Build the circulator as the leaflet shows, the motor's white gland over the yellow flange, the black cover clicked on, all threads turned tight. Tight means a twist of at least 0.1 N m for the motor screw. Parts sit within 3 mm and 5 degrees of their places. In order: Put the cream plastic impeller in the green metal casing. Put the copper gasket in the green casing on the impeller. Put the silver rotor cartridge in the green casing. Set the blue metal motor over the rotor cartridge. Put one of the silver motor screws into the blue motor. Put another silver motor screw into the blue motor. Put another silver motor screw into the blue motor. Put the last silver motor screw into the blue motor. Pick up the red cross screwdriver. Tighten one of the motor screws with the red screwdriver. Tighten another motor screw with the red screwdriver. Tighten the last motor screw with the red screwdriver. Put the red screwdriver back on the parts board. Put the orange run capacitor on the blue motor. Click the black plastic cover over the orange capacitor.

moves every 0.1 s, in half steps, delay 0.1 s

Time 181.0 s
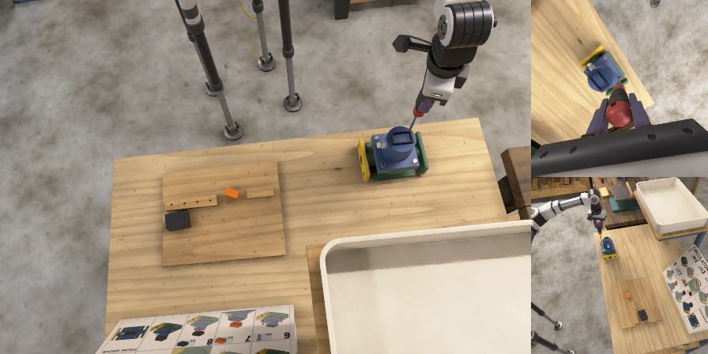C570 R566693360501600500552499586033e555651448

R498500501
R500494500501502502500
R500492500501440502500e499502498
R498494501501400502500e499498496
R500498500500382500500
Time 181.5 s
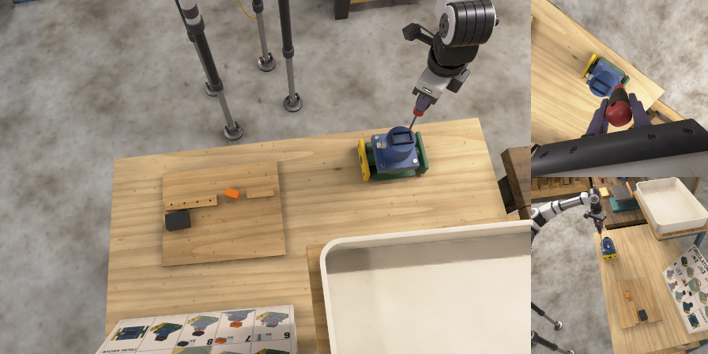C570 R565693360500600500544500590033e555652448

R500500500498378501500
R501500502498376501500
R501500502498376501500
R500498500500376500500
R500498500500376500500
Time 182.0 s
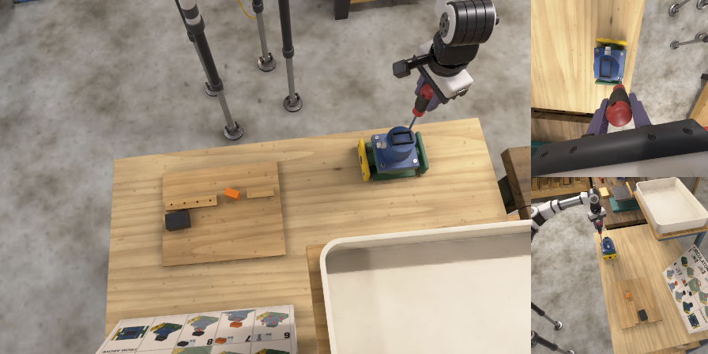C570 R566693360500600500441500581033e555649449

R500498500498376501500
R501500502498376501500
R500500500498376501500
R500500500500376500500
R500500500500376500500
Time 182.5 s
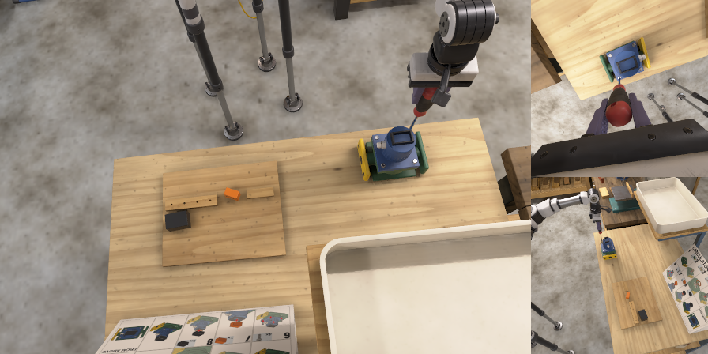C570 R566693360500600500401500485033e554646449

R500498500498376501500
R500498500498376501500
R498500501498376501500
R498500501500376500500
R500498500500376500500e496488501
